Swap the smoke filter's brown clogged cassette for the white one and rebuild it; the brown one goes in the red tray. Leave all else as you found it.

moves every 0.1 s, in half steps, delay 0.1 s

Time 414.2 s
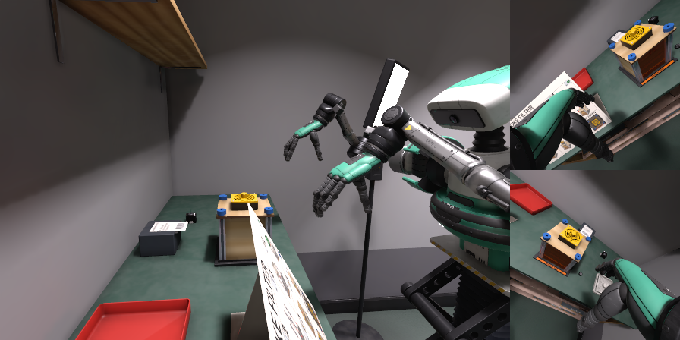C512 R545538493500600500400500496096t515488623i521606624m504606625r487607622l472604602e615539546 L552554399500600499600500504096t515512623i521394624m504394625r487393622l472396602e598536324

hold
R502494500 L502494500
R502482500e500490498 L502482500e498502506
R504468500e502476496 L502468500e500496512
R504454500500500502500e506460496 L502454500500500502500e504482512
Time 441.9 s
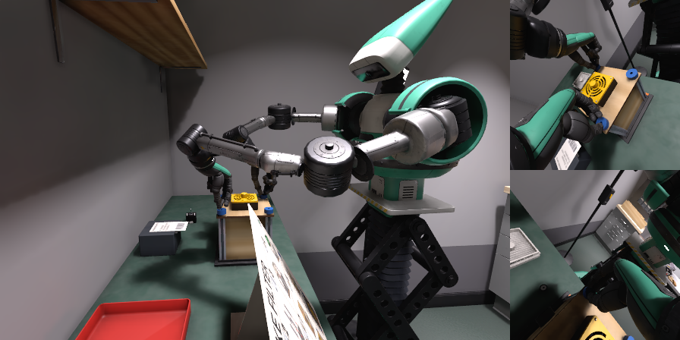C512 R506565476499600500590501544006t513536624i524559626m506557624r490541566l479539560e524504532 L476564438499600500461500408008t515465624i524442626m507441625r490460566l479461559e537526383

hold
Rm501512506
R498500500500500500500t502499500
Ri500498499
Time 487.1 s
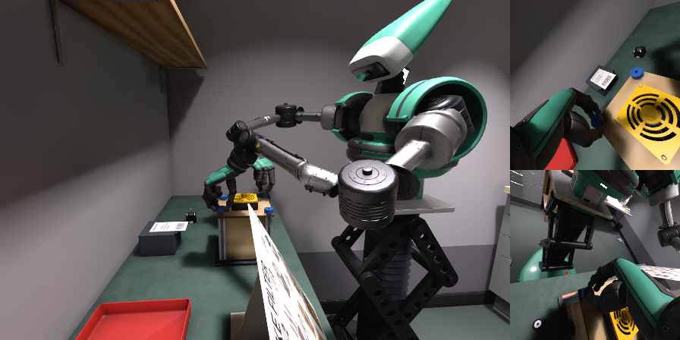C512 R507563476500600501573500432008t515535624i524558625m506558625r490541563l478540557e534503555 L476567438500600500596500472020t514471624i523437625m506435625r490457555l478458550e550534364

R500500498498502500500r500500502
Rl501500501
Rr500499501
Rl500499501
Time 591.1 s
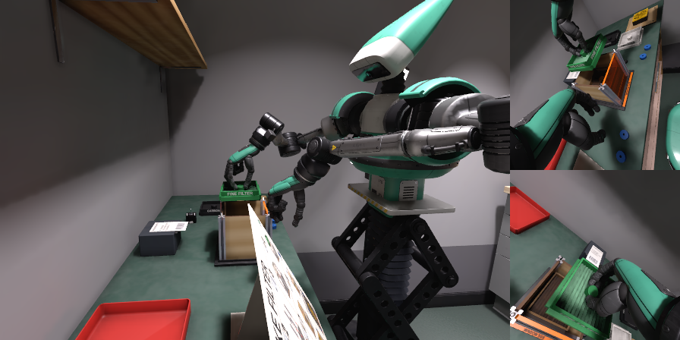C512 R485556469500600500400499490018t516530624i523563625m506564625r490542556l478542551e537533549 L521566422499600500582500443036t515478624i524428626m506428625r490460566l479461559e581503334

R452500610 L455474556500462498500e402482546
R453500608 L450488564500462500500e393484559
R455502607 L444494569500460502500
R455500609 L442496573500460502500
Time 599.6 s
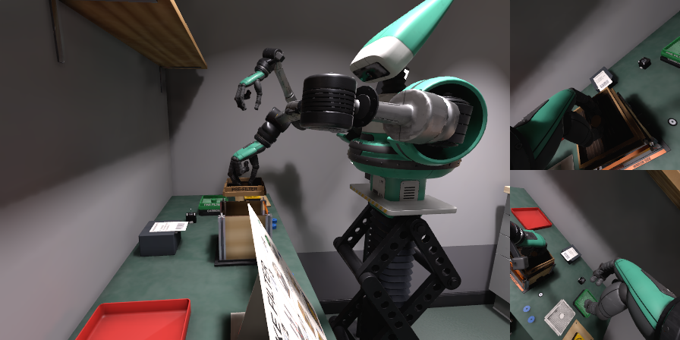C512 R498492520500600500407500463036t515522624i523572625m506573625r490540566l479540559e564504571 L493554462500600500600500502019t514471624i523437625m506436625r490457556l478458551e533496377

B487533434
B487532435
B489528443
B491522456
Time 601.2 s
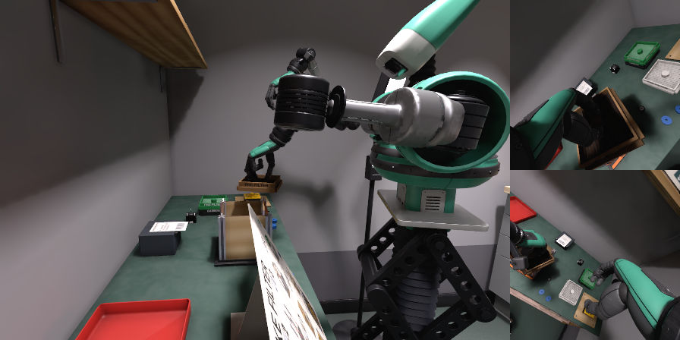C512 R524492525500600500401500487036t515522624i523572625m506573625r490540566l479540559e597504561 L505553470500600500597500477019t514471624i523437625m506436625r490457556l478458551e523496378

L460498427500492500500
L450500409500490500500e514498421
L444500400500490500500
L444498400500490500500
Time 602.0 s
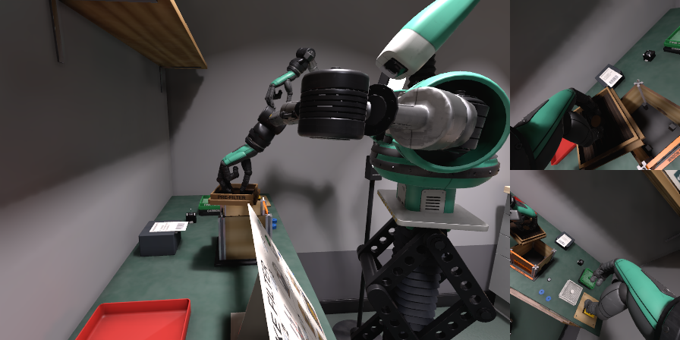C512 R524492525500600500401500487036t515522624i523572625m506573625r490540566l479540559e597504561 L482553430500600500600500492019t514471624i523437625m506436625r490457556l478458551e533498347

L444498400500490500500e536506444
L443498398500488500500e536506450
L443500398500488500500e533506457
L444500400498490500500e531506464
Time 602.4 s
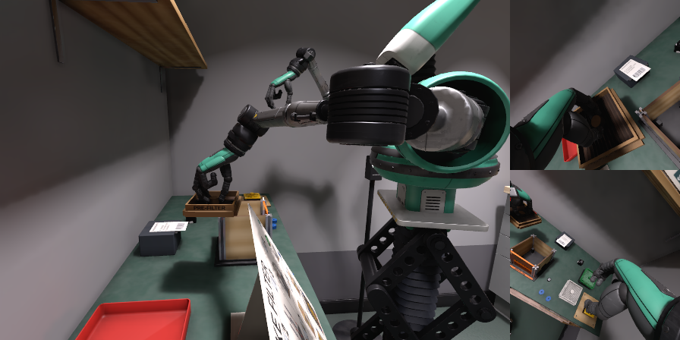C512 R524492525500600500401500487036t515522624i523572625m506573625r490540566l479540559e597504561 L472553412500600500600500499019t514471624i523437625m506436625r490457556l478458551e540499336

L444498400498490500500e526506471
L444498400500488500500e523506476
L443498398500488502500e520504479
L443500398500488502500e513504487
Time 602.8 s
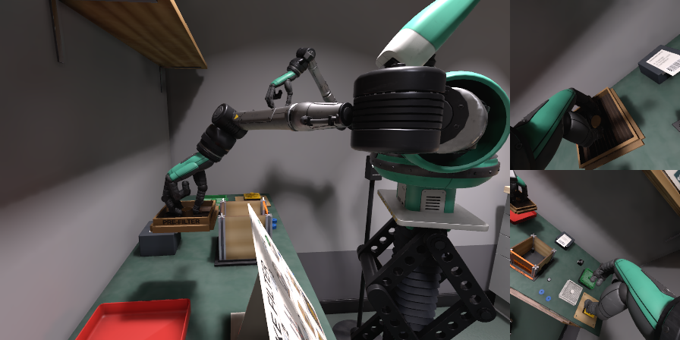C512 R524492525500600500401500487036t515522624i523572625m506573625r490540566l479540559e597504561 L460553391501600500600499507019t514471624i523437625m506436625r490457556l478458551e545500331

L444506400500488502500e508506492
L446514402500488500500e501506498
L450534409498488500500
L454556420499486502500
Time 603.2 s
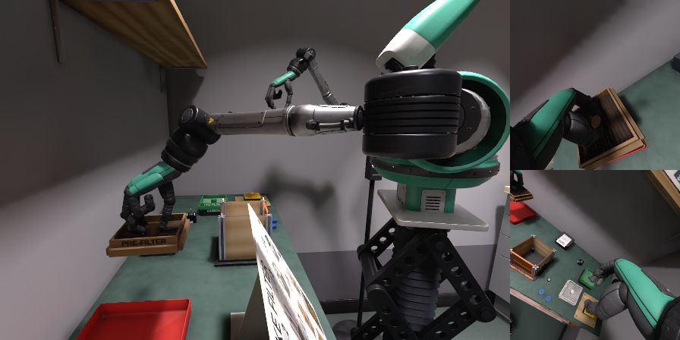C512 R524492525500600500401500487036t515522624i523572625m506573625r490540566l479540559e597504561 L448556370501600500599499515019t514471624i523437625m506436625r490457556l478458551e545502330

L465580440499484502500
L476594460500486502500
L490586482500490500500
L496564493498494500500
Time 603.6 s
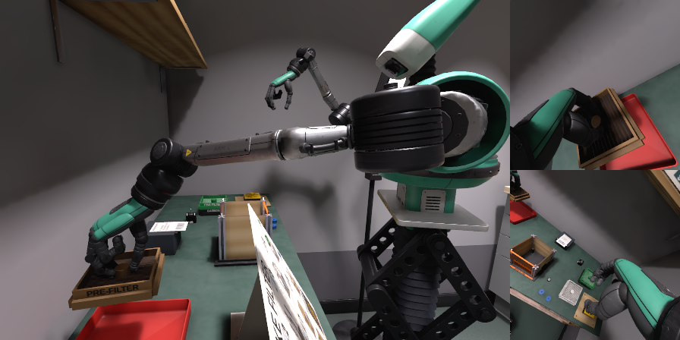C512 R524492525500600500401500487036t515522624i523572625m506573625r490540566l479540559e597504561 L442573358501600500597499525019t514471624i523437625m506436625r490457556l478458551e542507333

L500534502499496502500
hold
hold
hold
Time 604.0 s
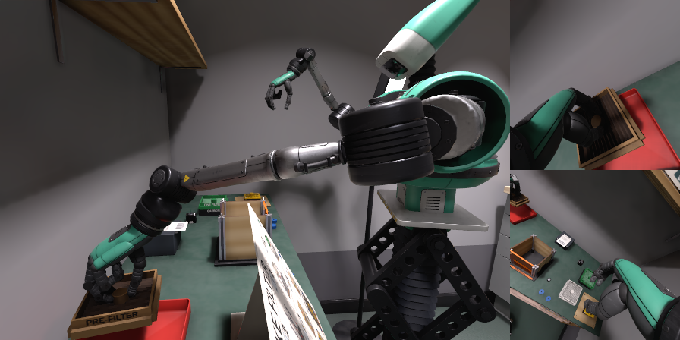C512 R524492525500600500401500487036t515522624i523572625m506573625r490540566l479540559e597504561 L441579358500600499596500527019t514471624i523437625m506436625r490457556l478458551e542509334

L500500500
hold
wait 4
L500498502
hold
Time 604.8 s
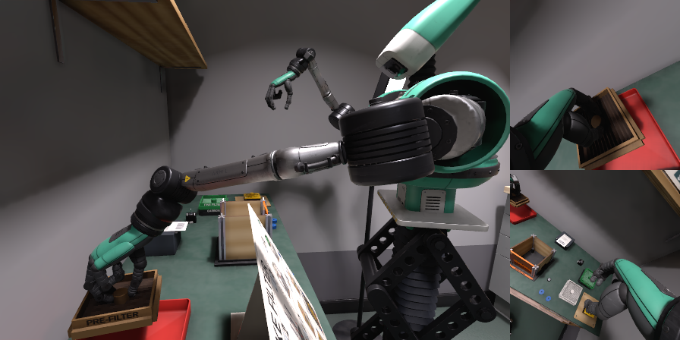C512 R524492525500600500401500487036t515522624i523572625m506573625r490540566l479540559e597504561 L441579358500600499596500527019t514471624i523437625m506436625r490457556l478458551e542509334

hold
L502498500
hold
Le500492500
L500498500e493478506
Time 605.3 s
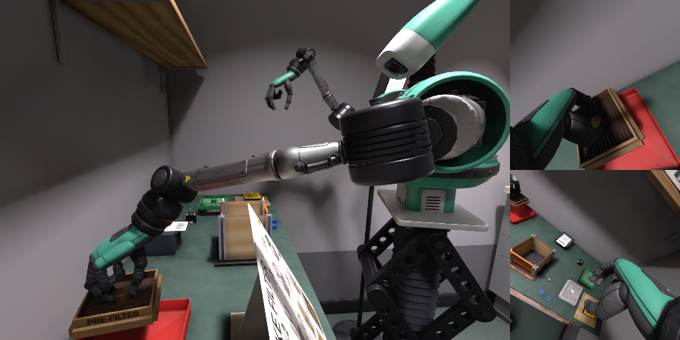C512 R524492525500600500401500487036t515522624i523572625m506573625r490540566l479540559e597504561 L442579358500600499596500527019t514471624i523437625m506436625r490457556l478458551e542508334

Le495472505
Le492472508
Le494472508
L498494500e492468510
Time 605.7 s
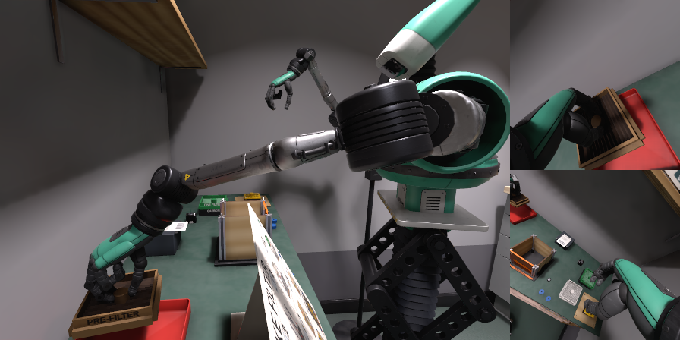C512 R524492525500600500401500487036t515522624i523572625m506573625r490540566l479540559e597504561 L442579358500600499596500527019t514471624i523437625m506436625r490457556l478458551e540502336

Le491470512
Re507494503 Le491466514
L500496500e492462518
L501500498e495474514
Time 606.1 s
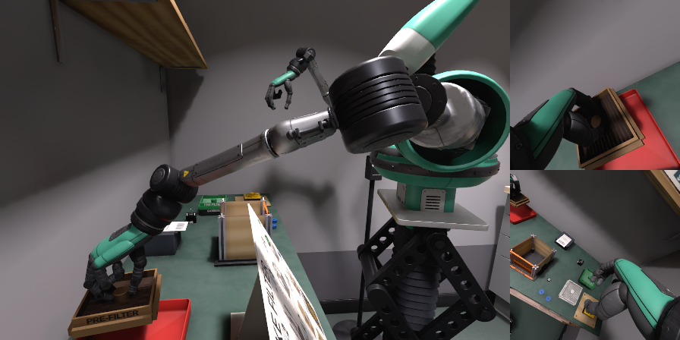C512 R524492525500600500401500487036t515522624i523572625m506573625r490540566l479540559e597503561 L442579358500600500596500527019t514470624i523437625m506436625r490457556l478458551e538496339

Le496488507
hold
hold
hold
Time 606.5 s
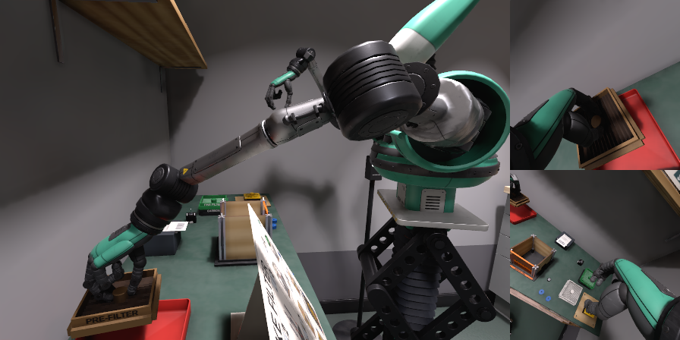C512 R524492525500600500401500487036t515522624i523572625m506573625r490540566l479540559e597503561 L442579358500600500596500527019t514471624i523437625m506436625r490457556l478458551e538494340

L500500502
L501514506
L500532508e494526501
Re500502500 L499548506e496542499
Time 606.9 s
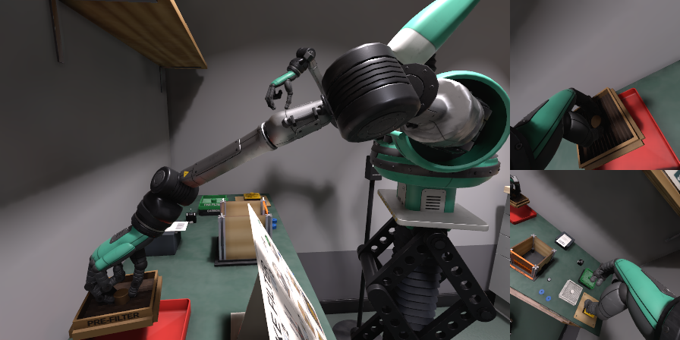C512 R524492525500600500401500487036t515522624i523572625m506573625r490540566l479540559e597503561 L442582359500600500596500527019t514470624i523437625m506436625r490457556l478458551e537496340

L500558500e498552499
L500560500e498552500
L502562500m500508496e497548505
L502560500e497546507
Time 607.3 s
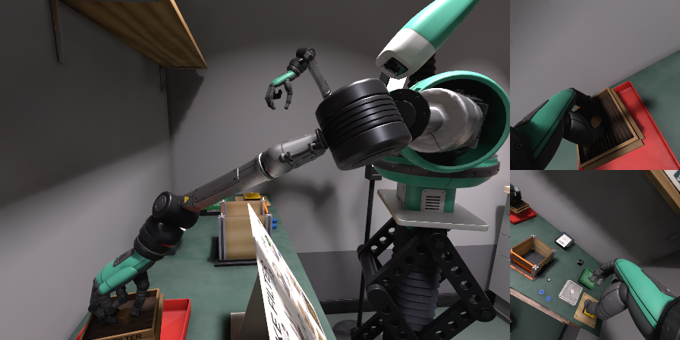C512 R524492525500600500401500487036t515522624i523572625m506573625r490540566l479540559e597503561 L442597359500600500596500527019t514471624i523437625m506436625r490457556l478458551e536507341

L500552500
L500540500
L500526502
L500512500
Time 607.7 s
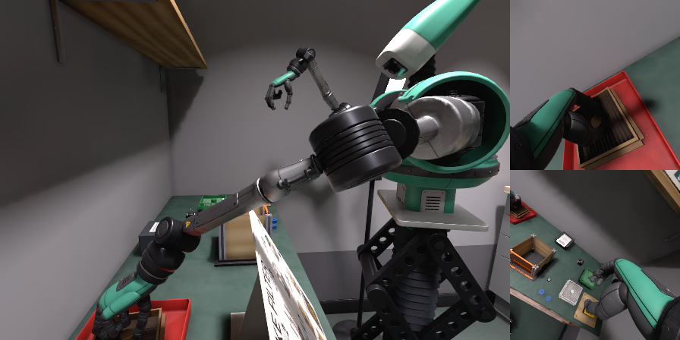C512 R524492525500600500401500487036t515522624i523572625m506573625r490540566l479540559e597503561 L442604359500600500596500527019t514471624i523437625m506436624r490457556l478458551e535513343

hold
hold
hold
Lt501493498i500503499m500504499
Lt501500500i500501500m500501500
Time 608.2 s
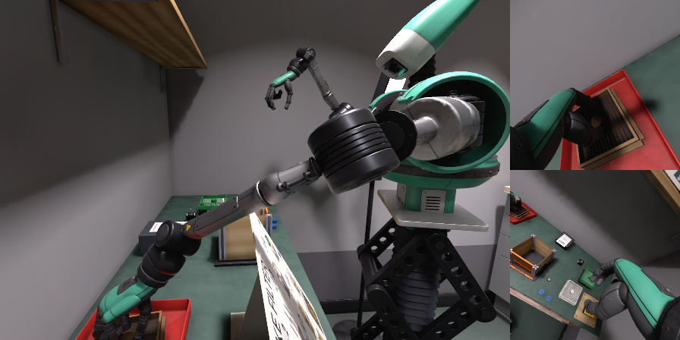C512 R524492525500600500401500487036t515522624i523572625m506573625r490540566l479540559e597503561 L441604359500600500596500527019t514471624i523437625m506436625r490457556l478458551e535513343

Lt500501500i500499500m500499500
Lt500501500i500498500m500498500
Lt499501500i500497500m500497500
Lt500502500i500497500m500497500
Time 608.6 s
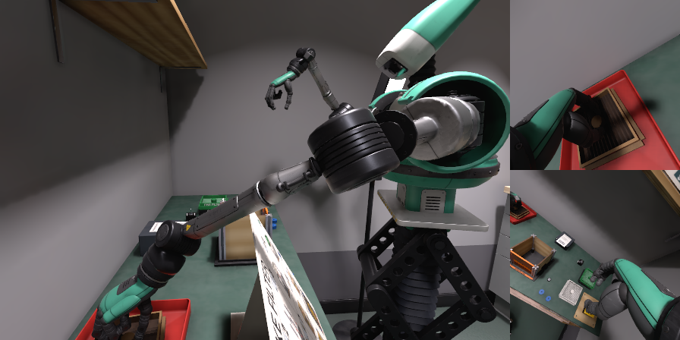C512 R524492525500600500401500487036t515522624i523572625m506573625r490540566l479540559e597503561 L441604359500600500596500527024t515473624i524435625m506434625r490457556l478458551e535513343

L502500500502500500500t500505500i500494500m500495500r500500503l500502502
Li500494500m500495500r500501503l501502503
Lr500502507l501502505
Lt501502500r500501504l500500504
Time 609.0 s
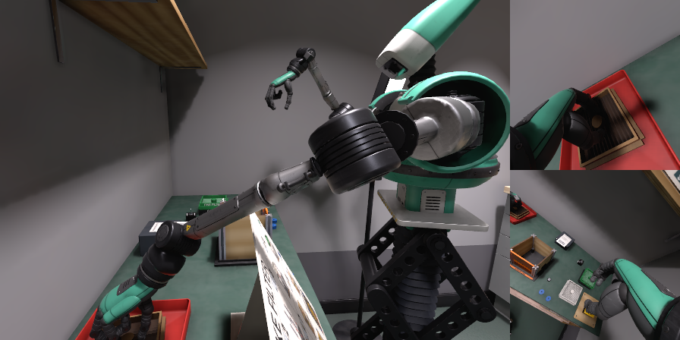C512 R524492525500600500401500487036t515522624i523572625m506573625r490540566l479540559e597503561 L442604359500600500596500527034t514477624i524428625m506428625r490459560l479460554e535513343

L500490500l500500502
L500474500r500500502l500500502
L500448502500504500500
L502422501500510500500r500500502
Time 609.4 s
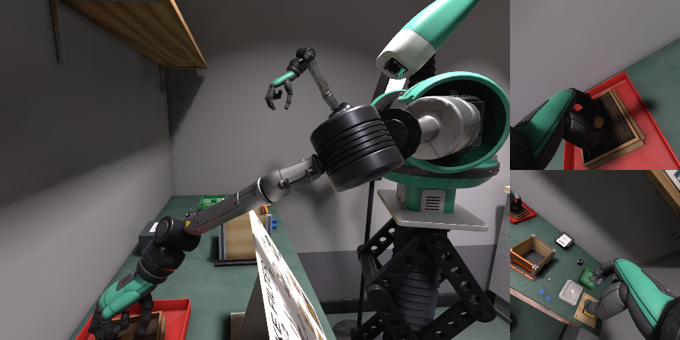C512 R524492525500600500401500487036t515522624i523572625m506573625r490540566l479540559e597503561 L442597359500600500597500525036t515479624i524428625m506428625r490459564l478461558e536511341

L505402505500518500500r500500502l501500502
L512392509500522500500
L520390516500526500500e536460461
L528392524500528500500r500501501
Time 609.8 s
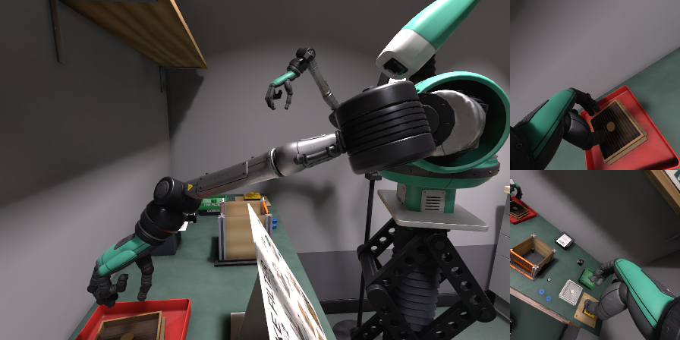C512 R524492525500600500401500487036t515522624i523572625m506573625r490540566l479540559e597503561 L444578361499600500599501512036t515479624i524428625m506428625r490459565l479461559e543503333

L537400536500530498500
L548408546500530498500
L558420556500532498500
L568434562501532498500
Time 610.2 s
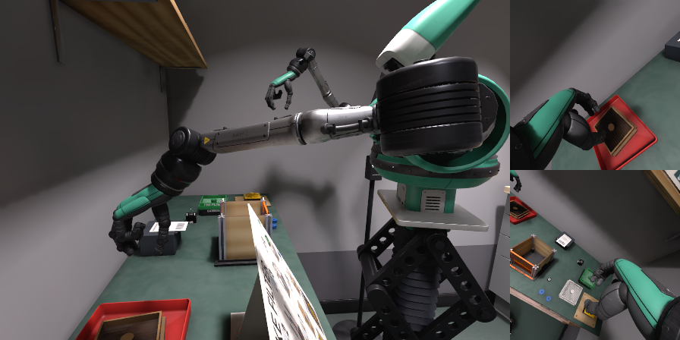C512 R524492525500600500401500487036t515522624i523572625m506573625r490540566l479540559e597503561 L453558370499600500600501490036t515479624i524428625m506428625r490460566l479461560e551499326

L576450568501530498500
L579464574501528498500
L582478579500526498500
L583486581500524498500e515494492
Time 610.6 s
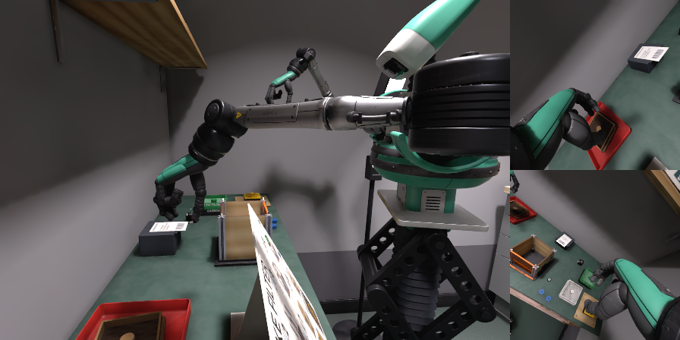C512 R524492525500600500401500487036t515522624i523572625m506573625r490540566l479540559e597503561 L469550385499600500595501470036t515479624i524428625m506428625r490460566l479461560e557499322

L585494581501524498500e509492496
L584498579501522498500
L584502579500522498500
L584502579500522498500
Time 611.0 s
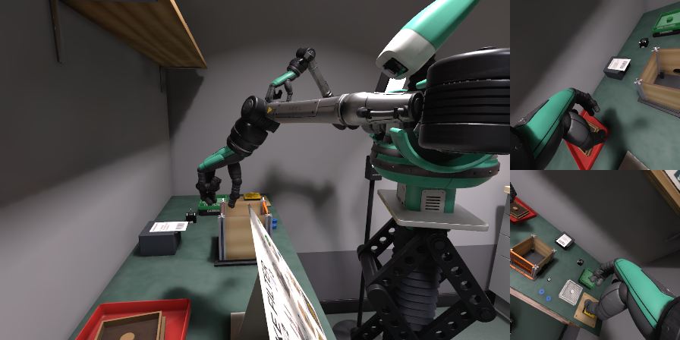C512 R524492525500600500401500487036t515522624i523572625m506573625r490540566l479540559e597503561 L487549402499600500589501455036t515479624i524428625m506428625r490460566l479461560e558498321

L574502571501520498500
L558500554501516498500
L535500533502510500500
L516500515
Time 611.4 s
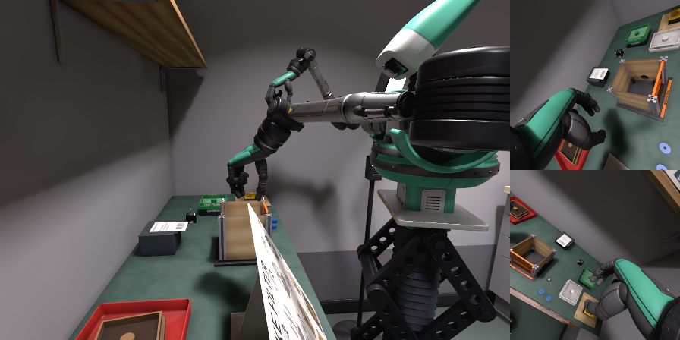C512 R524492525500600500401500487036t515522624i523572625m506573625r490540566l479540559e597503561 L499549413500600500584500445036t515479624i524428625m506428625r490460566l479461560e556498322

hold
hold
hold
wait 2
B500500501
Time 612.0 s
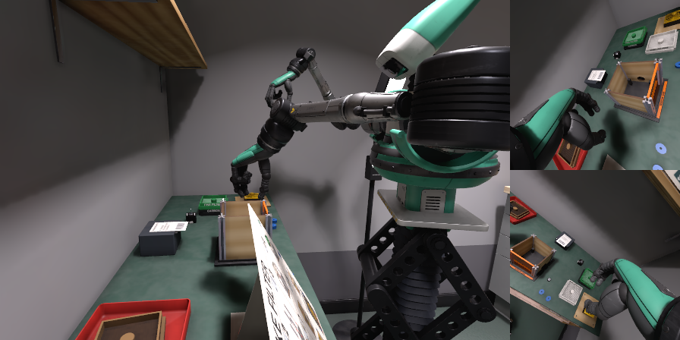C512 R524492525500600500401500487036t515522624i523572625m506573625r490540566l479540559e597503561 L500549414500600501583501445036t515479624i524428625m506428625r490460566l479461560e556498323

B502496509
B506489525
L498500502 B510481542
B513476556
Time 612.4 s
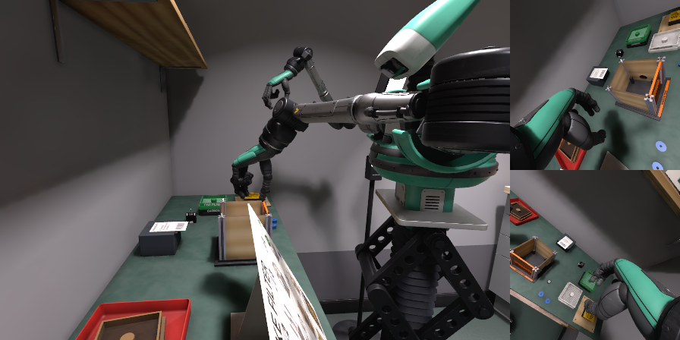C512 R518491522500600500402500481036t515522624i523572625m506573625r490540566l479540559e588503564 L501549410500600501587501451036t515479624i524428625m506428625r490460566l479461560e563498323

B515472564
B516471567
B516473563
B513477554
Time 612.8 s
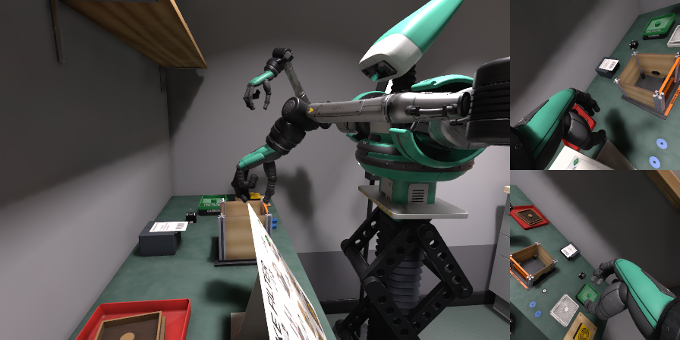C512 R499492517500600500407500463036t515522624i523572625m506573625r490540566l479540559e561503570 L503549404500600500595501468036t515479624i524428625m506428625r490460566l479461560e580498329

B509483540
B505491522
hold
L504498496500500500500
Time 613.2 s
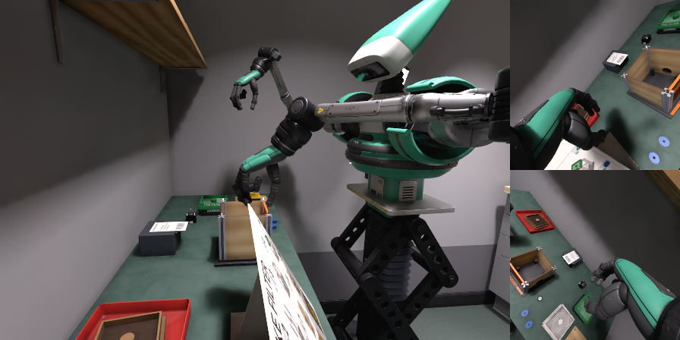C512 R491492513500600500410500456036t515522624i523572625m506573625r490540566l479540559e549503571 L504549400500600500597500475036t515479624i524428625m506428625r490460566l479461560e587498332

hold
hold
L498500502
hold
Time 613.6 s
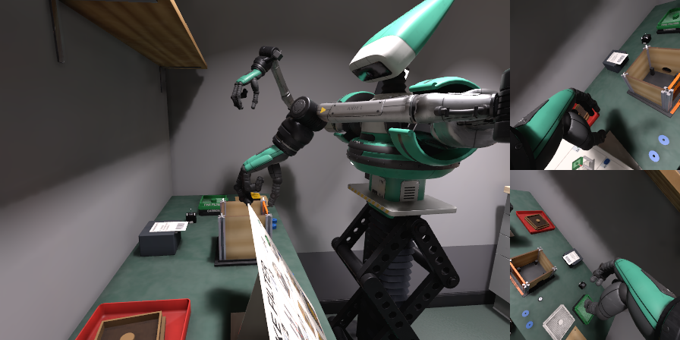C512 R492492513500600500410500456036t515522624i523572625m506573625r490540566l479540559e549503571 L504549400500600500597500475036t515479624i524428625m506428625r490460566l479461560e587498332

hold
hold
R502498502 L502500500t500501500i500499500m500499500
R500500522500502500500 L509500507500504500500
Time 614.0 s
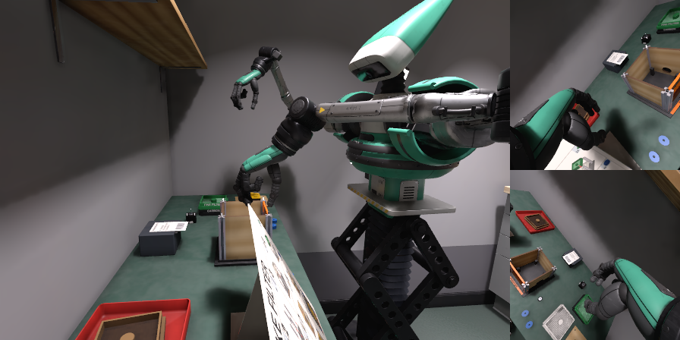C512 R492492513500600500410500456036t515522624i523572625m506573625r490540566l479540559e550503571 L504549400500600501597500475036t515479624i524428625m506428625r490460566l479461560e587498332

R500504546500504500500 L518500518500510500500
R501516574500506500500 L531502529500516500500
R503532593500508500500 L541506536500522500500
R503556591500510500500 L545510538500526500500
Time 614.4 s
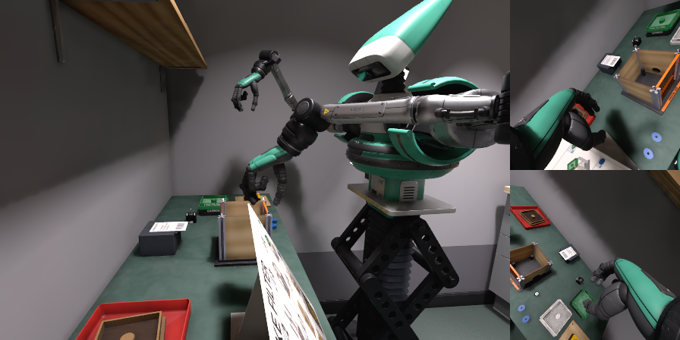C512 R491495527500600500408500460036t515522624i523572625m506573625r490540566l479540559e559505577 L510550405500600500594500465038t515479624i524427625m506427625r490460566l479461560e588498331

R503578575500512500500 L545516536500528500500
R503596549500512500500 L541524534500528500500
R502606526500510500500 L535530530500528500500
R501610510500508500500 L530536525500528500500
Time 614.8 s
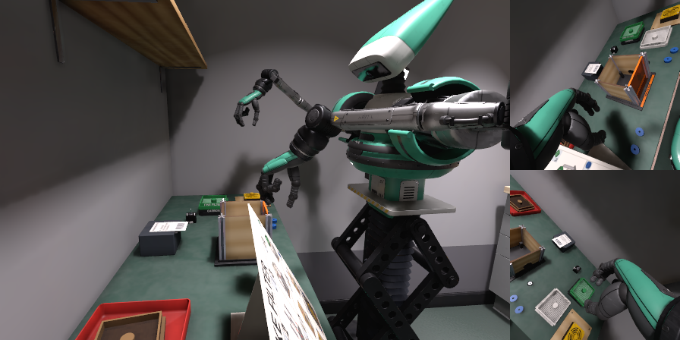C512 R492514538500600500405500467036t515522624i523572625m506573625r490540566l479540559e580502585 L519555412499600500584501446038t515479624i524427625m506427625r490460566l479461560e590500331

R502612502500508500500 L526542521500526498500
R502612500500508500500 L522548518500528498500
R502612500500508500500 L519552516500528500500
R500612500500510502500 L513558511500528500500
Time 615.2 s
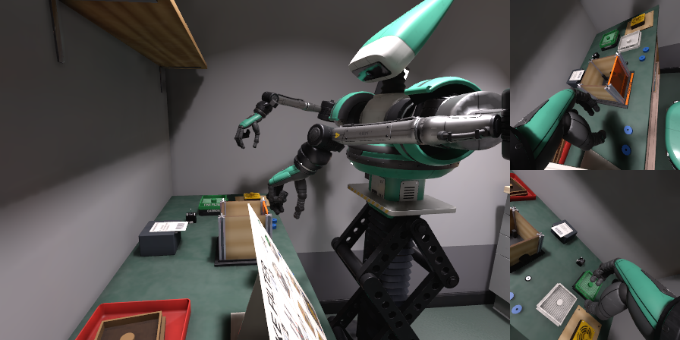C512 R492538538501600500404501473036t515522624i523572625m506573625r490540566l479540559e589497585 L523564416500600500572500431038t515479624i524427625m506427625r490460566l479461560e588502331

R500612500500510502500 L509564509500528500500e482508504
R502612498500508500500 L504570504500528500500e477508506
R502614500502508500500 L502572500500526500500e473510509
R500612500502508502500 L500574500500526500500e471508507
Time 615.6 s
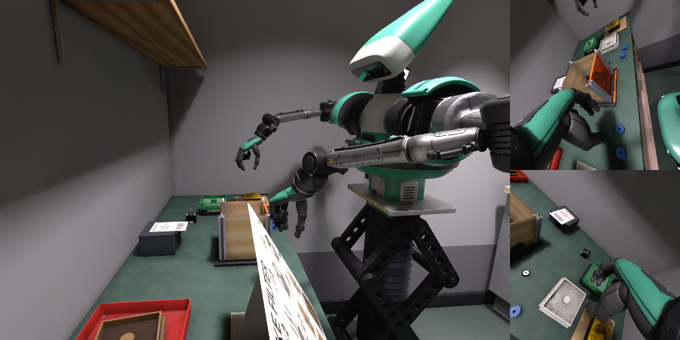C512 R492562539501600500402501479036t515522624i523572625m506573625r490540566l479540559e588498585 L525579418500600500557500418038t515479624i524427625m506427625r490460566l479461560e584504332

R500612498500508502500 L500576500502528500500
R502612500500510502500 L500572500500526500500
R502606500500510502500 L500566500500524500500
R500586500 L500550500500518502500
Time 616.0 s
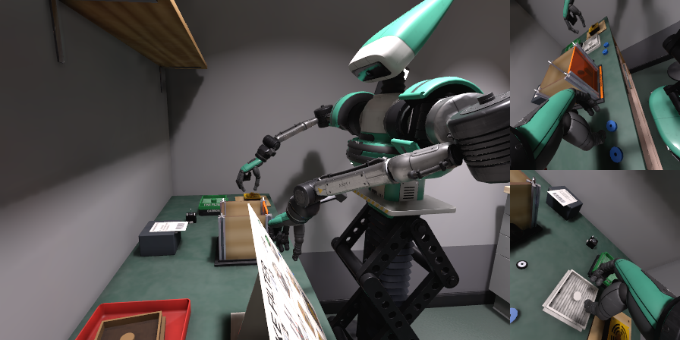C512 R492585538500600500401500485036t515522624i523572625m506573625r490540566l479540559e583505585 L525594418501600500540500408038t515479624i524427625m506427625r490460566l479461560e576507335

R500562500502504500500 L500534500500512502500
R500532500 L500516498500506500500
hold
L502500500
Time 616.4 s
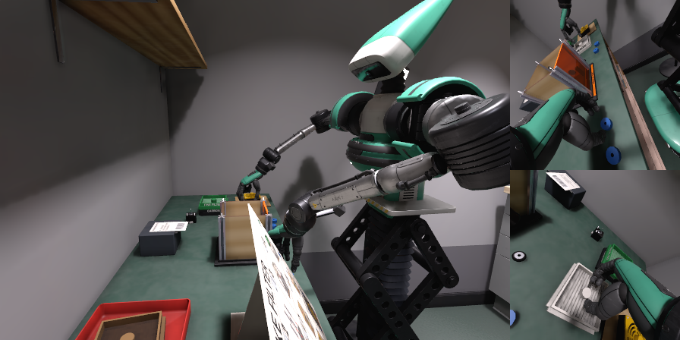C512 R492594538500600500401500487036t515522624i523572625m506573625r490540566l479540559e580510584 L525599418500600500535500406038t515479624i524427625m506427625r490460566l479461560e574509336

Le506512499
R500500502
hold
R500500500
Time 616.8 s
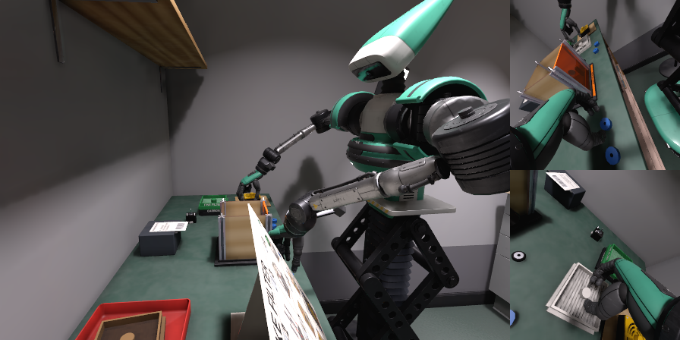C512 R492594538500600501401500487036t515522624i523572625m506573625r490540566l479540559e580510584 L525599418500600500535500406038t515479624i524427625m506427625r490460566l479461560e575510336

hold
R500500500
R494510503
R487524507498500500500
R487536507
R494540503
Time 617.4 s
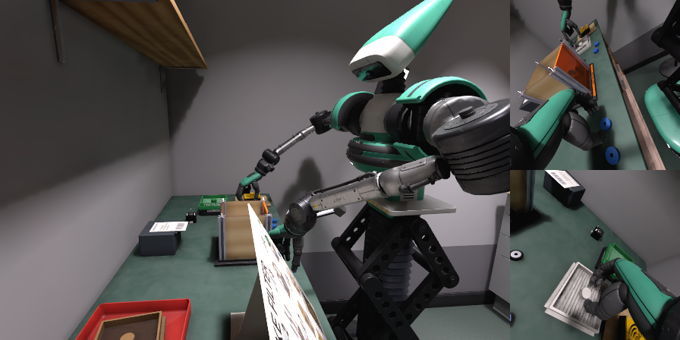C512 R490597539500600500401500487036t515522624i523572625m506573625r490540566l479540559e578512584 L525599418500600500535500406038t515479624i524427625m506427625r490460566l479461560e575510336

R498536502
R500524500
R500510500
hold
